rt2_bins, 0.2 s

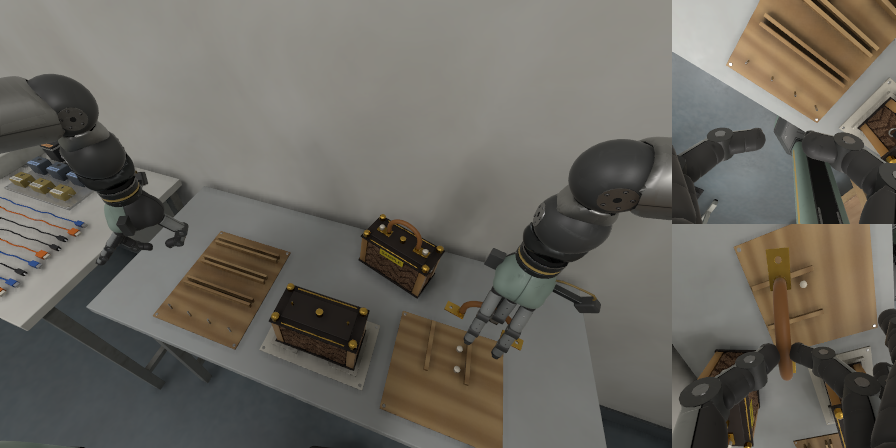R 415 -259 243, 1 0 -100, -88 48 -1, 5, tips 0 -12 144, 23 78 145, 0 11 146, -23 81 144. L 484 402 253, 0 0 -100, 27 -96 0, 25, tips 0 22 129, 23 -98 133, 0 -21 131, -23 -103 129. Base. Camera 133 8 759, 66 6 -75, 9 -100 0

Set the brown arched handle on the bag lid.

0 128 139 128 128 128 156 255 128 128 128 128 128 128 128 128 128 128 128 128 128 128 128 128 128 128 203 128 128 128 128 128 128 128 128 128 128 128 128 128 128 128
